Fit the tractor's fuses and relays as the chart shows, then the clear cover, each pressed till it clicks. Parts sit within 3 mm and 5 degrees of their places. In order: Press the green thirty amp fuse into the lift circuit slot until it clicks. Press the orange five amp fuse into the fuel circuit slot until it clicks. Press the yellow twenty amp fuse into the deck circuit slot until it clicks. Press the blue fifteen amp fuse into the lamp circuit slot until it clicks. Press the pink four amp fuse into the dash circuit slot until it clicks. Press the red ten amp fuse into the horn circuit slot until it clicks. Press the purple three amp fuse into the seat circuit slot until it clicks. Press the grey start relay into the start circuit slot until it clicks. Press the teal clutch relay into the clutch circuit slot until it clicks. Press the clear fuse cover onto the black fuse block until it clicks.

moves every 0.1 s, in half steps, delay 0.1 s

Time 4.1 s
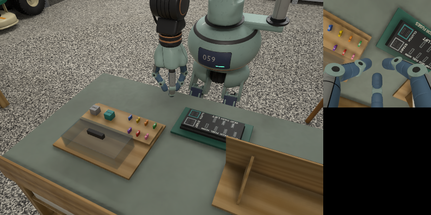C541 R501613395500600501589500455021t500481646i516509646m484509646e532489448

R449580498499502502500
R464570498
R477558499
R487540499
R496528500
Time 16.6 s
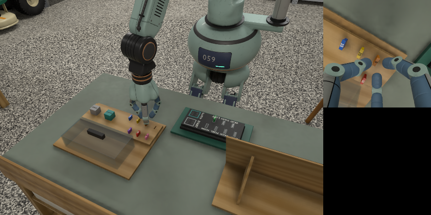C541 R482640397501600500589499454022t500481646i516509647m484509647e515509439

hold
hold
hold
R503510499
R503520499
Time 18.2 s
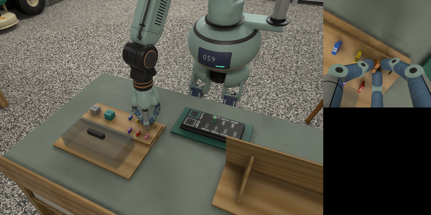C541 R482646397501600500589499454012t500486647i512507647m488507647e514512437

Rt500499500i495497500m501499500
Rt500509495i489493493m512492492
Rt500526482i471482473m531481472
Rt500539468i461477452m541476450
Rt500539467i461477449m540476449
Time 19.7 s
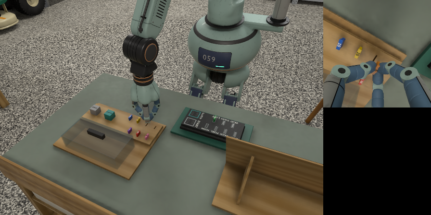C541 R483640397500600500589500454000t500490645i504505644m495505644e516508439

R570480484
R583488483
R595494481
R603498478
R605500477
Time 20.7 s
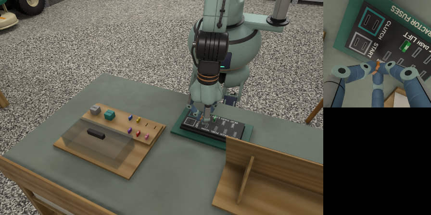C541 R529636388498600501589502455000t500490645i504505644m495505644e541500433

R538510492
R522510494
R510506496
R503502499
hold
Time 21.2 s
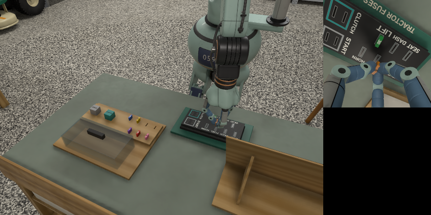C541 R539638386499600501589502455000t500490645i504505644m495505644e546501431

hold
R500510500503500499500
R500518500504500500500
R500518500
R500512500
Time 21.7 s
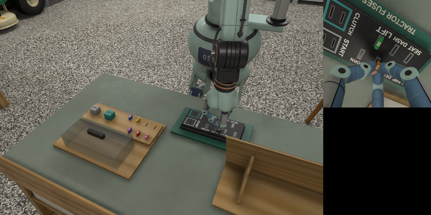C541 R539640386499600503589502455000t500490645i504505644m495505644e546503429

R500512500
R500516500t500530477i467479463m534479463
R501524503t500534473i465477457m537477457
R502528505t500536469i462476451m539476450
R502524505t500538467i462476448m540475447
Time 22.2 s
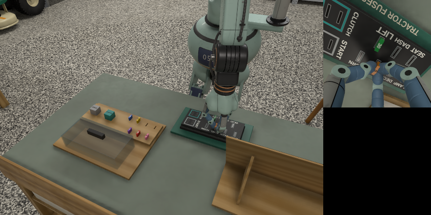C541 R539643386499600503589502455000t500491644i504505644m495505644e546505428

R503522503t500537467
Ri462475448
hold
R501520503t500530477i467479464m535479463
R502510501t500511494i486491491m514491491
R501498498t500499500i501500500m499500500
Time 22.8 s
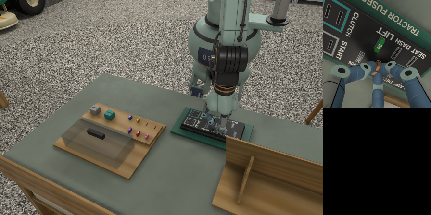C541 R539643386498600503589503455000t500491644i504505644m495505644e546505428

R500496500t500497500i502501500m498501500
R500496500t500496499i503502499m496502499
R500494500t500494500i507503500m494503500
R500494500t500493501i508502501m494502501
R500494500t500497502i507502502m494502502
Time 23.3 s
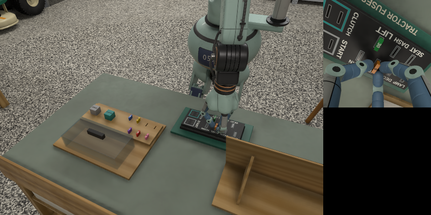C541 R539642386499600503589502455013t500484645i510508644m489508645e546504428

R500490500
R495482502496500498500
R491478507495500496500i501500501
R491484505
Ri501500500
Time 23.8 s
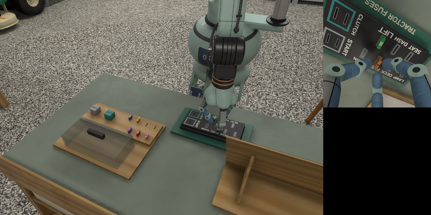C541 R538638387501600501589500455020t500482646i515510646m485509646e545501431

R501500498498500499500
Rt500505500i496497500m503498500
hold
Rt500505500m503498500
Rt500505500i495497500m503498500
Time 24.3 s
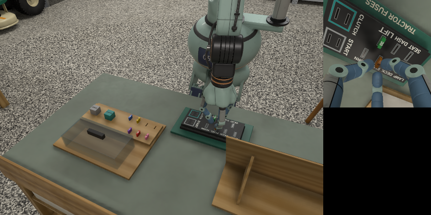C541 R538637387501600500589499455013t500486647i513507647m487508646e545500432

Rt500505500i495497500m503498500
Rt500505500i495497500m504498500
Rt500505500i495497500m504498500
Rt500505500i495497500m504498500
Rm504497500
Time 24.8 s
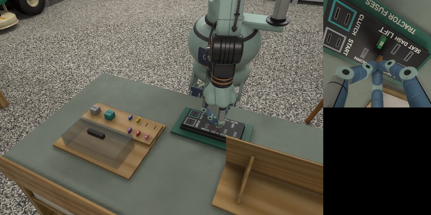C541 R538637387501600500589499455001t500493647i507504648m491505647e545500432

R500502500m504497500
R500506500t500504498i495496497m503498498
R499512502t500506497i493496496m504497497
R501518503m504497497
R501522503t500506497i493496496m505497497
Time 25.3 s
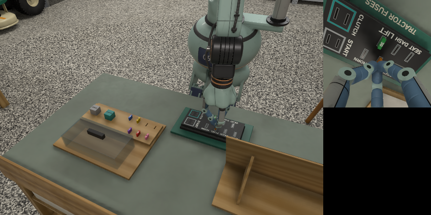C541 R538638387501600500589499455000t500493648i505504648m492504647e545501431

R501524503i494496497
Ri495497497
R499522502t500505497
hold
Ri495498498
R499518502
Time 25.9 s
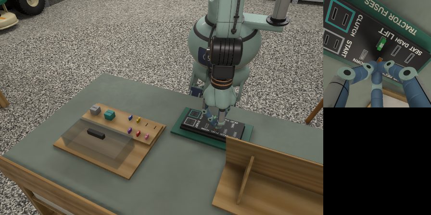C541 R538639387501600499589499455000t500493647i505503646m493504646e544501431

R499510502t500504497
R498498499m504498498
R498488499t500504498i495498498
R493476501i495498498m504497498
R478470506t500500499i499500499m501499499
R457472510t500492500i506504500m495503500
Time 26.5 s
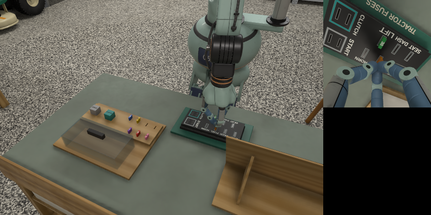C541 R537635387501600500589499455000t500493647i506505647m493504646e544499434

R435478516t500487500i511507500m491505500
R418482520
R408490522i507504500
R401496524501502503500i503501500
R399500525t500501500
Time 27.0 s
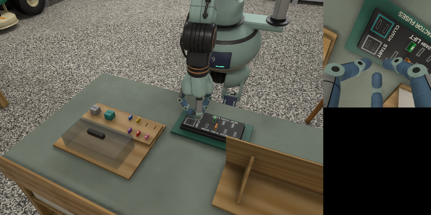C541 R519631391502600500589498455022t500480647i516511647m484509646e536497438

R399502525t500501500i500499500
R399506525
R399510523
R408518522t500501500i499499500
R418524520
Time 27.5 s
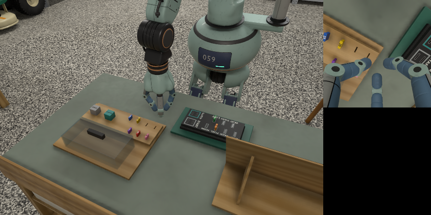C541 R489632398501600500589499454022t500481647i517510647m484509646e519502442

R432528517
R452528512499502502500
R471526507
R486522503
R496512500
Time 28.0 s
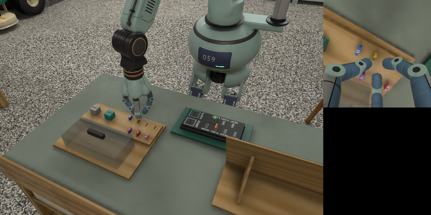C541 R475639401501600500588499453021t500482647i516510647m484509646e512508442

R500504500
hold
hold
R500510500
R502520501499498502500
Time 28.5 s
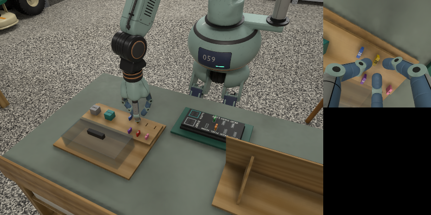C541 R475640401500600500589500453021t500482647i516510647m484509646e512510441

R502524501
R500520500
R500514500
R500508500
hold
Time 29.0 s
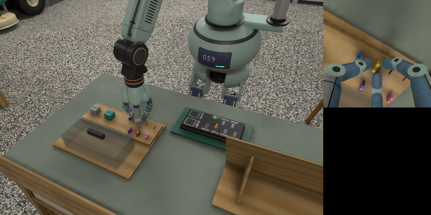C541 R475645401500600500589500454021t500482647i516510647m484509646e511513440

hold
Rt500505500i496497500m504498500
hold
Rt500505500i496497500m504498500
Rt500505500i495497500m504498500
Rt500505500i495497500m504498500
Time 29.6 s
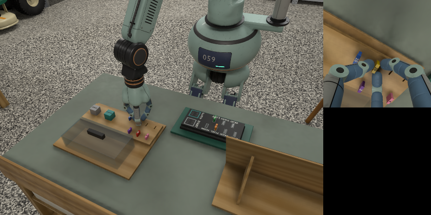C541 R475646401500600500589500454013t500487647i512507647m487507646e511513440

Rt500501499i498499499m501499499
Rt500517489i479488484m521487485
Rt500532475i464478462m537478463
Rt500540463i460475447m541475447
Rt500538466m538476450
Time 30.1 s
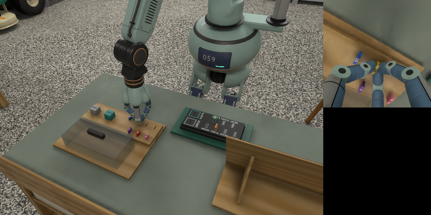C541 R475646401500600500589500454000t500490645i505505644m494505644e511513440

hold
Rt500536468
hold
R500498500
R500492500
R500482500
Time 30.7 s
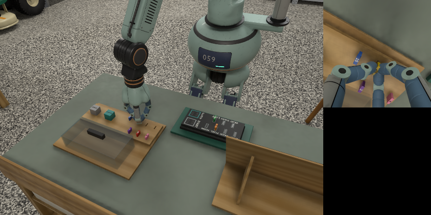C541 R475645401500600500589500454000t500492644i504506643m495506643e511513440

R502474501
R507468499
R522466494
R541468489
R561474484503500499500
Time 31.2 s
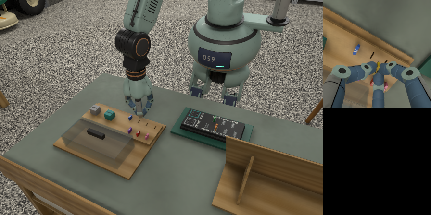C541 R478638400500600499589500454000t500492644i504506643m495506643e514507441

R577480478
R586488475
R593494474
R595496475
R598498474
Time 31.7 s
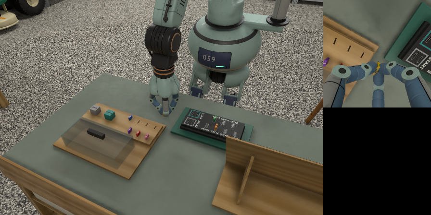C541 R500634395499600501589501454000t500492644i504506643m495506643e525501439

R596500473
R596502473500498500500
R595502475
R593500474
R591504475501500498500
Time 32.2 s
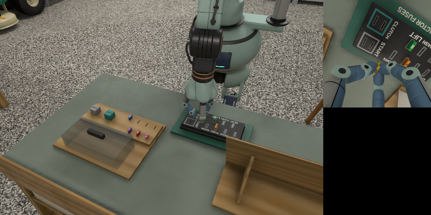C541 R527634388499600501589502455000t500492644i504506643m495506643e539499435

R580508479
R566512482
R551514487
R532516490
R518516494
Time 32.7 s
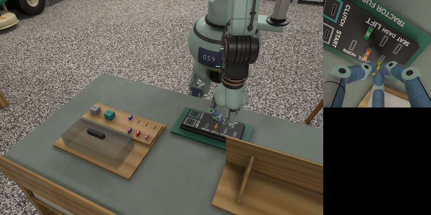C541 R545637383499600501589502455000t500492644i504506643m495506643e549501430

R508510497
hold
R500500500
hold
R499502502
R499508502503498499500
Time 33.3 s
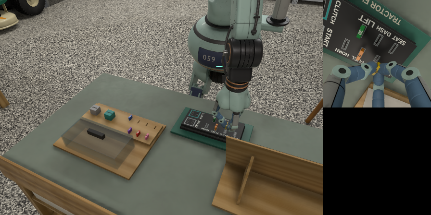C541 R546638383499600501589501455000t500492644i504506643m495506643e550502429

R497514503503498497500
R497516501
R500514500
R500512500
R499516502m537475451
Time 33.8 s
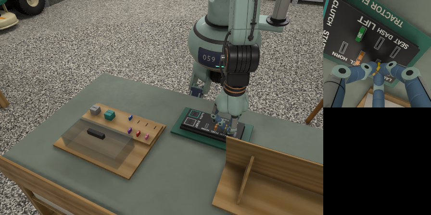C541 R546641383501600503590501456000t500492644i504506643m495506643e549505427

R501522503
R500526504i462475450
R500524504m537475452
hold
R503520503
hold
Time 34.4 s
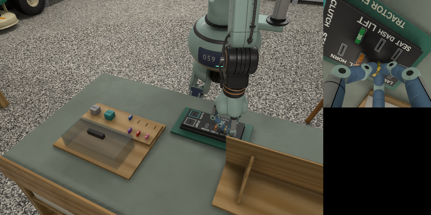C541 R546643383500600502590501456000t500493643i504507643m495507643e549506427

R501518503t500528478i468478465m531479466
R502508501t500511494i487491491m513491491
R502498501t500499500i501500500m499500500
R500496500t500497500i502501500m498501500
R500496500t500497500i502501500m498501500
R500494500t500499499
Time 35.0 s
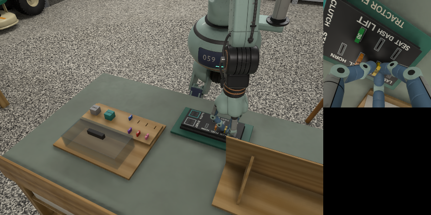C541 R546643383500600503590501456005t500489644i506508644m493508644e549505427

R500494500
R500492500m500500499
R500490500i500500499
R496482500498500499500
R492478503496502498500
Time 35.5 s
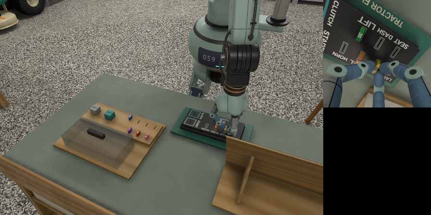C541 R546641383501600503590501456008t500488643i507509644m492509643e549504428

R494484504t500498501i505501501m497500501
Rt500496502i506500502m495500502
Rt500495503i507500503m494501503
Rt500500502i501498502m498499503
hold
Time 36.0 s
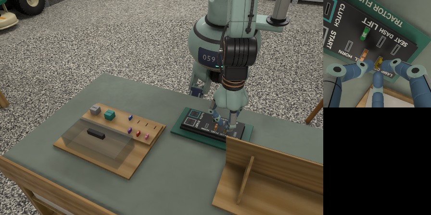C541 R545638384501600501589499455015t500485645i513509645m488509645e548501430

Rt500504501i497497501m502497501
Rt500504500i496497500m504497500
Rt500505500i496497500m505497500
Rt500505500i495497500m505497500
Rt500505500i495497500m505497500
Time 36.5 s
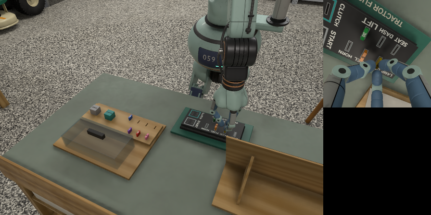C541 R545638384501600501589499455006t500490646i510505647m490506647e548502430

Rt500505500i495497500m505497500
Rt500511494i485492491m515492491
R500502500t500508496i490494494m510494494
R500506500t500505497i494496496m506496496
R500512500t500505498
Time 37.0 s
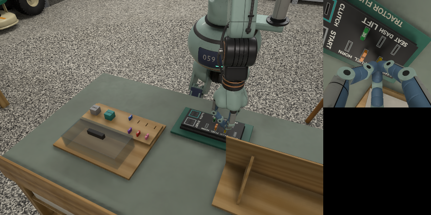C541 R545638384501600501589499455000t500493647i506504647m494504647e548502430

R500516500
R501520503t500505498i494497497m506497497
R500522504
hold
Rt500505497i495498498m505498498
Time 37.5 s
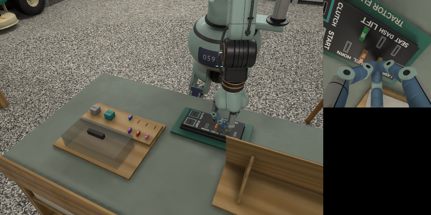C541 R545639384501600500589499455000t500493647i506503646m494503646e548502429

hold
Ri496498498
R499520502m504498498
hold
Rt500505498
R499516502t500504498i497498499
R500506500
R498496499m503498499
R498484499
R490472502499500502500t500503498i497498498
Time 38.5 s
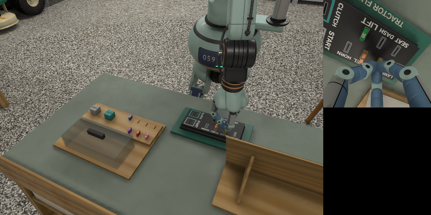C541 R545639384502600501589499455000t500492647i507503646m493503646e548502429

R472470510t500499499i501501499m499500499
R448472515t500491499i508504500m492504500
R429480520t500488500i511506501m489506501
R414486525m490506501
R403492531t500496500i505503500m495503500
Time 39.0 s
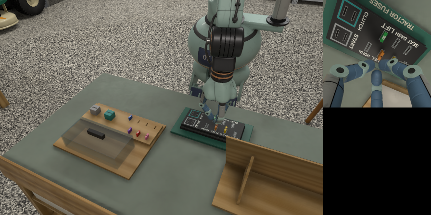C541 R535632386501600500589499455013t500485646i513507646m487506646e544497435

R395496532
R392498531
R392500531
R394502531501502503500i499500500m501500500
R394502531
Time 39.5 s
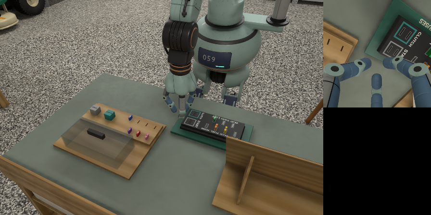C541 R507630394501600500589499455023t500481646i517509646m483509646e530498440

R394506531t500501500
R398512531499500502500
R406518528
R416522525
R435526520
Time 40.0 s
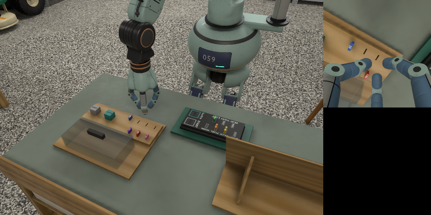C541 R479633402501600500589499454022t500482646i517509646m483509646e516503444

R453530515
R474528506
R486520503
R497510501
hold
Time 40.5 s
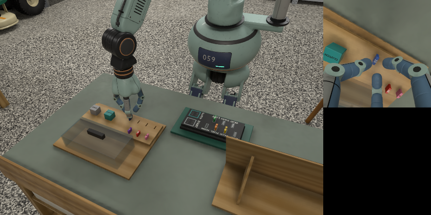C541 R468640405501600500589500454022t500482646i517509646m483509646e508510444

hold
R500500500
R500504500
R500514500
R500522500
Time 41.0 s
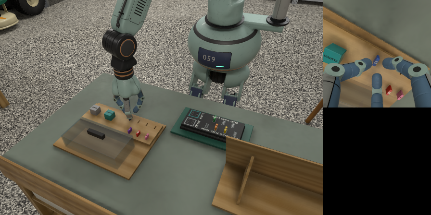C541 R468641405500600500589500454022t500482646i517509646m483509646e508511443

R500524500
R499518497
R501512498
R500508500
hold
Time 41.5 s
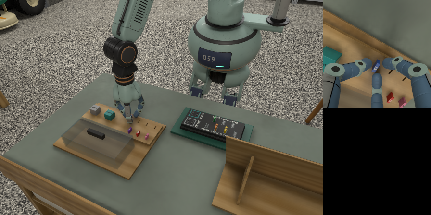C541 R468646405500600500589500454022t500482646i517509646m483509646e507514442

hold
Rt500504500i496498500m504498500
hold
Rt500504500i496498500m504498500
Rt500504500i496498500m504498500
Rt500504500i496498500m504498500
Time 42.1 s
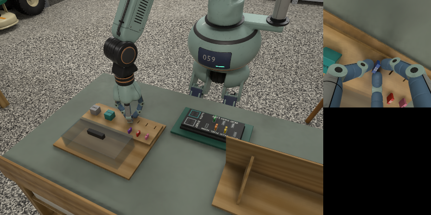C541 R468646405500600500589500454014t500485646i513507646m487507646e507514442

Rt500504500i496498500m504498500
Rt500499500i498498500m499500500
Rt500512493i485491490m515491490
Rt500528481i468481470m533480470
Rt500539466i460476449m542475448
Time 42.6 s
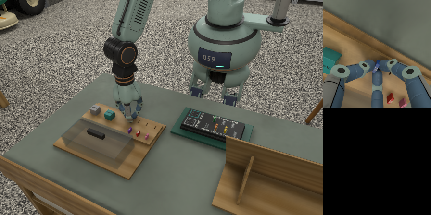C541 R468646405500600500589500454005t500488646i508505646m491506646e507514442

Rt500536469i463477453m538476453
Rt500531476i467478463m533478463
Rt500528480i469479467m531479468
Rt500527481i470480469m530480469
hold
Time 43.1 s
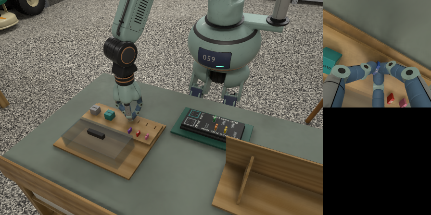C541 R468646405500600500589500454000t500491644i505505644m495506644e506514442

R500496500
R500490500
R502480501
R503472499
R510466498
